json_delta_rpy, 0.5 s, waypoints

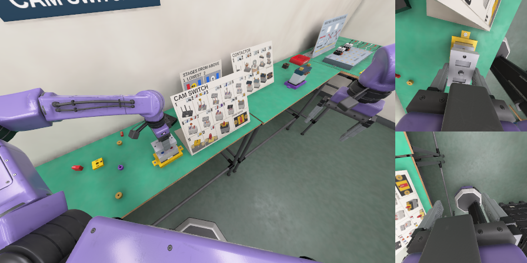R 480 -360 258, 0 0 -100, -64 -76 0, 94. L 423 210 119, 0 0 -100, -71 -71 0, 56. Base. Camera 126 12 587, 63 10 -77, 16 -99 0

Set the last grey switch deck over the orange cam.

{"right": {"position": {"x": 0.0, "y": 0.0, "z": -0.1}, "rotation": {"roll": 0.1, "pitch": 0.2, "yaw": 0.1}}, "left": {"position": {"x": 0.0, "y": -0.2, "z": -4.6}, "rotation": {"roll": 0.0, "pitch": -0.1, "yaw": 0.0}, "grip": 0.49}}
